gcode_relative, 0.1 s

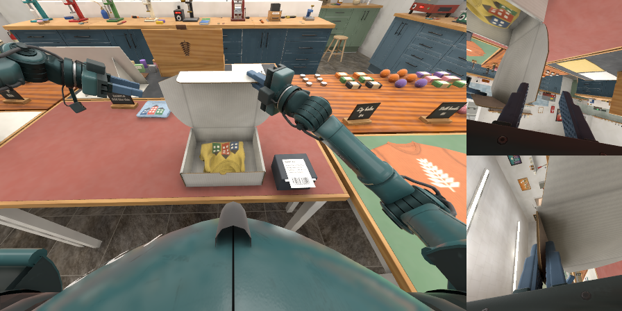R 575 -53 314, 80 60 7, 7 1 -100, 6. L 582 302 273, 45 -74 -50, 86 51 1, 43. Base. Head 0 49. Camera 107 0 502, 66 0 -75, 0 -100 0

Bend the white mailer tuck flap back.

T1 G91 G1 X0.0 Y0.0 Z0.0 A0.0 B0.0 C0.0 S7.9
